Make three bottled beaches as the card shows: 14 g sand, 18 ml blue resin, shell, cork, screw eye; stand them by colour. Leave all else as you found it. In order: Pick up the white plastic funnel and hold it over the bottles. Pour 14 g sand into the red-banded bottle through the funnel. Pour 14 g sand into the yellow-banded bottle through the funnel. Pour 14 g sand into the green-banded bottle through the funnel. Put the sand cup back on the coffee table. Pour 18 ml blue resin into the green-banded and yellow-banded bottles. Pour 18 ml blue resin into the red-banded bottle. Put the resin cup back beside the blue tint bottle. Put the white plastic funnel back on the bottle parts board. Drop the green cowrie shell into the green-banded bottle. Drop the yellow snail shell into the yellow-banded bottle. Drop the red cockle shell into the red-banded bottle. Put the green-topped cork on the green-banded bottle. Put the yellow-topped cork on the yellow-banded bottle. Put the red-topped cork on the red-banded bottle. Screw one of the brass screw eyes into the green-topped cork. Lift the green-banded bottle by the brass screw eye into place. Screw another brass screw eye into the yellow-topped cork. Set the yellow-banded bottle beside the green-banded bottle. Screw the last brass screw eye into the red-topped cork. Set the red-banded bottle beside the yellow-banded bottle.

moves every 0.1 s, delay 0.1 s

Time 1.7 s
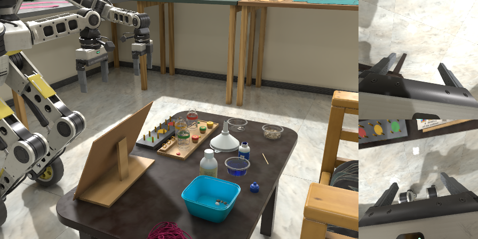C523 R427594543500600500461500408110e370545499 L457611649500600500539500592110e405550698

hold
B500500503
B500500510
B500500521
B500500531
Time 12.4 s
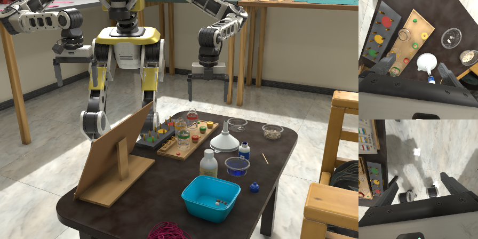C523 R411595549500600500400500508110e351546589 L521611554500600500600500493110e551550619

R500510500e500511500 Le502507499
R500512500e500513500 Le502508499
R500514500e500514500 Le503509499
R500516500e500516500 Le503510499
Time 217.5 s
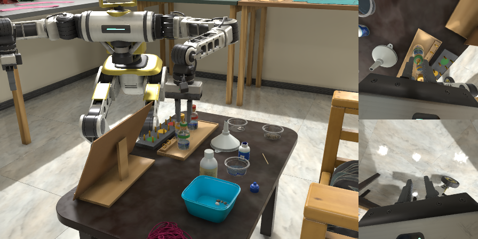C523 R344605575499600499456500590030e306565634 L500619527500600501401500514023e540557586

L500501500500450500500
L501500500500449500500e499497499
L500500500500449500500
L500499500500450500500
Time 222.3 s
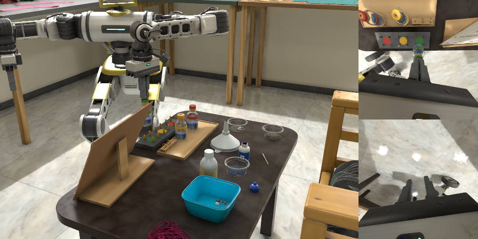C523 R344605575499600499456500590030e306565634 L467604544500600500434500425002e530548580

hold
hold
hold
hold
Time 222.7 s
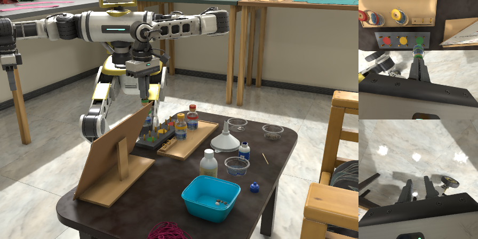C523 R344605575499600499456500590030e306565634 L467604544500600500434500425002e530548580

hold
hold
hold
hold
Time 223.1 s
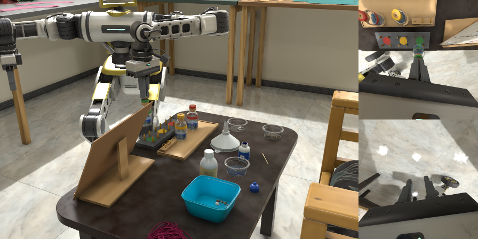C523 R344605575499600500456500590030e306565634 L467604544500600500434500425002e530548580

L502502498e500496501
L505505495e501499501
L508509492
L510514490499500500500
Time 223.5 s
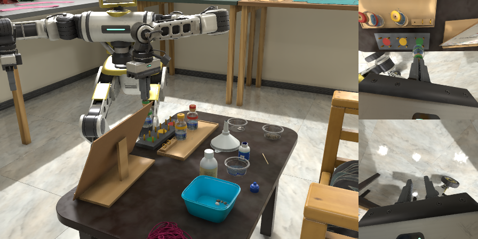C523 R344605575499600500456500590030e306565634 L468605543500600500433500425002e530548580

L507517493
L503518497
L501517499
L500514500
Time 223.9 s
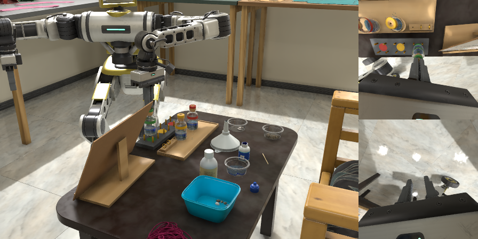C523 R344605575499600499456500590030e306565634 L471612540500600499433500425002e531552580

L500508500
L499504501
L499502500
L500501500
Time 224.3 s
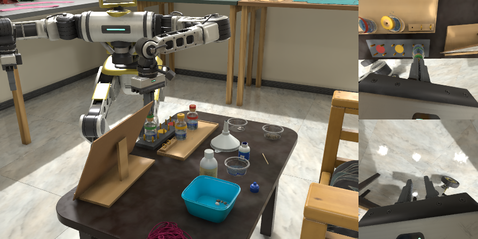C523 R344605575499600499456500590030e306565634 L471617540500600499434500425002e531553580

hold
hold
hold
hold
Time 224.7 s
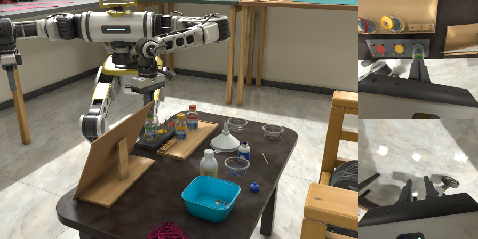C523 R344605575499600499456500590030e306565634 L471617540500600499433499425002e531554580

hold
hold
L500501500500500500520
hold
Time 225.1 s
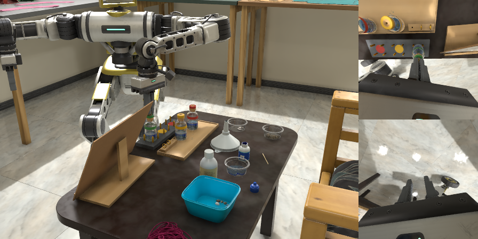C523 R344605575499600499456500590030e306565634 L471617540500600499433499425002e531554580

hold
hold
hold
L500495500
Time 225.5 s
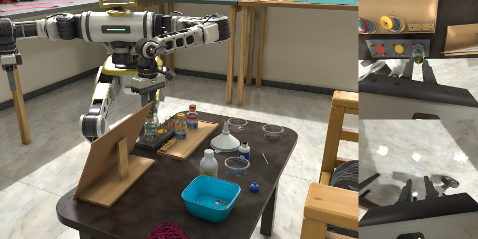C523 R344605575499600500456500590030e306565634 L471617540500600499433500425022e531554580

L500489500
L508486494500497500500
L518488487501493500500
L527498481500489500500e507499505
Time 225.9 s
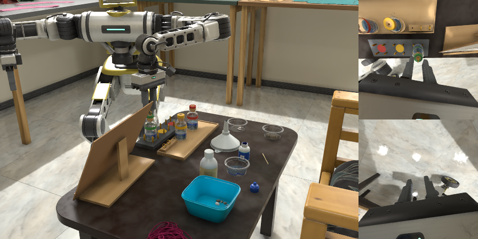C523 R344605575499600499456500590030e306565634 L472613539500600499435499424022e532552581

L532510477500486500493e507502505
L528514480500488500500
L518510486500492500500
L509505493500496500500
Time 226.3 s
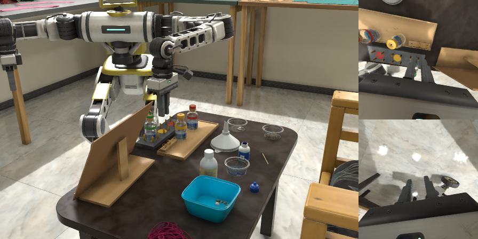C523 R344605575499600500456500590030e306565634 L484615530500600500449500414015e534553582

L503502498
hold
hold
hold
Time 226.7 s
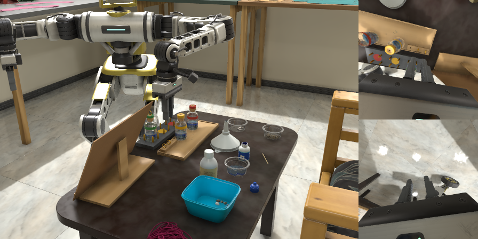C523 R344605575499600499456500590030e306565634 L487617529500600500452500412015e535554582

hold
hold
hold
hold
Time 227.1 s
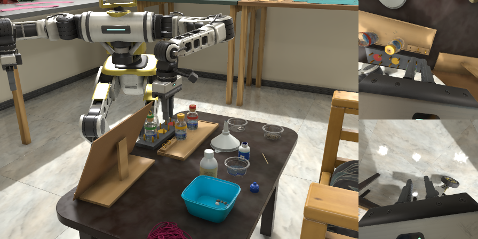C523 R344605575499600499456500590030e306565634 L487616529500600500452500412015e535554582

hold
hold
hold
hold
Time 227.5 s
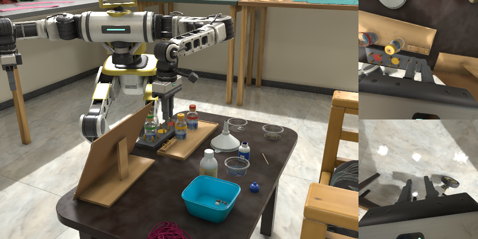C523 R344605575499600499456500590030e306565634 L487616529500600500452500412015e535554582

L501505500
L501512499
L501522499500501499500
L501529500
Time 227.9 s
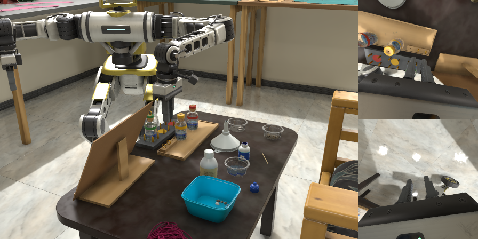C523 R344605575499600499456500590030e306565634 L487619528500600500452500412015e535555582

L501533500
L500534500
L500528500
L500519500e499505500
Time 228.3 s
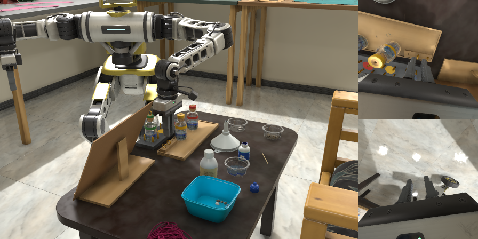C523 R344605575499600499456500590030e306565634 L487633528501600500452500413015e533561581

L500511500e498500498
Re500499500 L500506500e499501499
L500502500
hold
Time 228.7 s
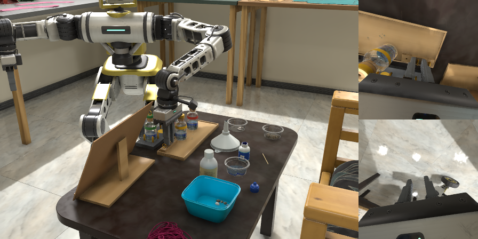C523 R344605575499600500456500590030e306565634 L487639528501600500451500413015e532563580

hold
L500500500500500500485
hold
hold
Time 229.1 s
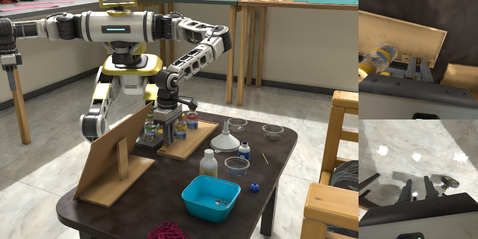C523 R344605575499600500456500590030e306564634 L487639528501600500452500413002e532563580

hold
hold
hold
hold
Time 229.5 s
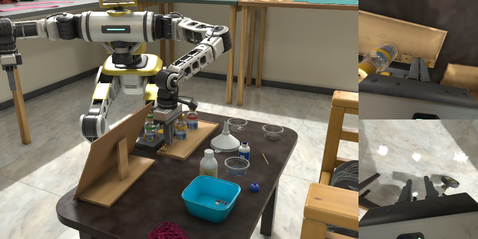C523 R344605575499600500456500590030e306564634 L487639528501600500452500413002e532563580

hold
hold
hold
hold
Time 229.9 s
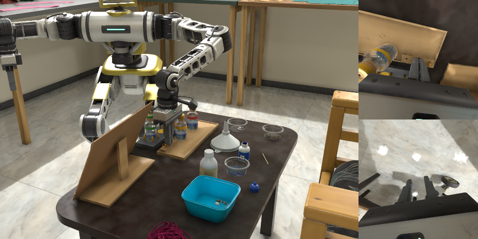C523 R344605575499600500456500590030e306564634 L487639528501600500452500413002e532563580

hold
hold
hold
L500496500
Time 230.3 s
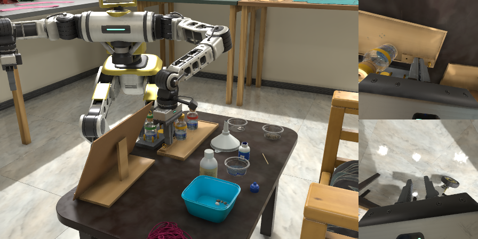C523 R344605575499600500456500590030e306564634 L487639528501600500452500413002e532563580

L500490500500501501500
L500480500
L500470500
L500458500500498500500
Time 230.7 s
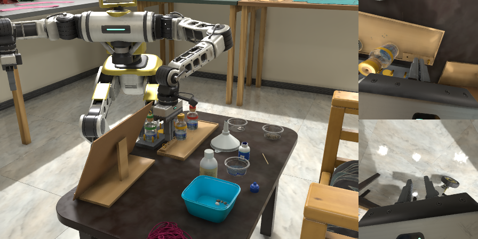C523 R344605575499600500456500590030e306565634 L487634528500600500451500413002e534562581

L501452501500493500500e504480504
L503464504501475500500e504481505
L504482507501457500500
L505494508501449500500
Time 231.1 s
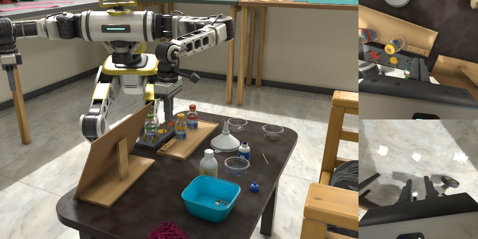C523 R344605575499600499456500590030e306564634 L488616529500600499467499406002e535554583

L505497507500447500500
L505499507500447500500e507495507
L505499508500447501500
L505498508501446501500
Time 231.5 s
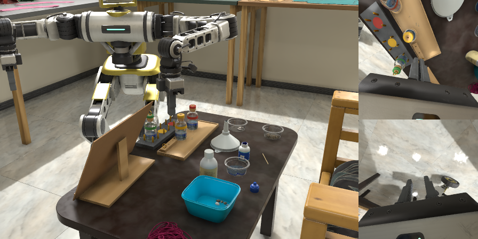C523 R344605575499600500456500590030e306564634 L490615532500600500545500410002e538552586

L505498507501446500500
L505498508501447500500e506495507
L505499508500447500500
L505499507500447500500
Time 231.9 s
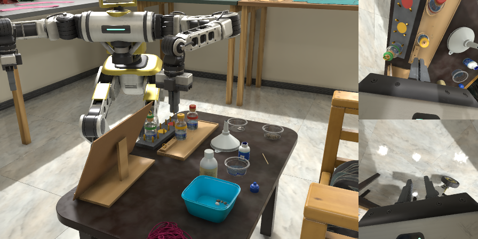C523 R344605575499600500456500590030e306565634 L492614536500600500596500471002e541551589

L505498507500447500500
L505498508500446500500e506497507
L505498508501446501500e506497507
L505499508501447501500e506498507
